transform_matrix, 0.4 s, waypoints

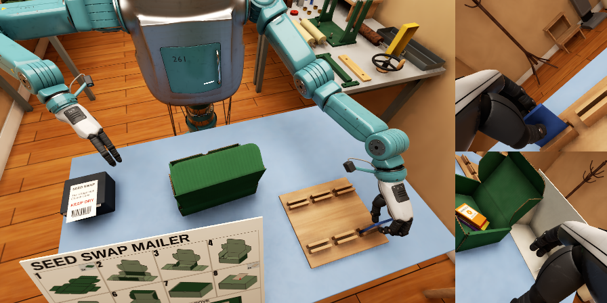R 453 -260 182, 17 12 -98, 80 56 21, 91, tips 15 -6 124, 21 99 125, 4 100 126. L 740 441 78, 20 3 -98, -97 -12 -21, 13, tips 16 -34 124, 21 -61 125, 4 -63 125. Base. Camera 844 7 667, -56 9 -82, 16 99 0
right matrix: -0.570 0.804 0.170 0.453 0.821 0.557 0.120 -0.260 0.002 0.208 -0.978 0.182; gripper: 0.091; thumb: 0.015 -0.006 0.124; index: 0.021 0.099 0.125; middle: 0.004 0.100 0.126
left matrix: 0.121 -0.971 0.204 0.740 -0.993 -0.118 0.026 0.441 -0.002 -0.206 -0.979 0.078; gripper: 0.013; thumb: 0.016 -0.034 0.124; index: 0.021 -0.061 0.125; middle: 0.004 -0.063 0.125
base: 0.000 0.000 0.000

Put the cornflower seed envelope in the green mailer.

right matrix: -0.570 0.804 0.170 0.453 0.821 0.557 0.120 -0.259 0.002 0.208 -0.978 0.182; gripper: 0.090; index: 0.021 0.100 0.125; middle: 0.005 0.099 0.125
left matrix: 0.121 -0.971 0.204 0.740 -0.993 -0.118 0.027 0.441 -0.002 -0.206 -0.979 0.078; gripper: 0.001; thumb: 0.015 -0.039 0.124; index: 0.021 -0.054 0.125; middle: 0.004 -0.055 0.125
base: 0.000 0.000 -0.001
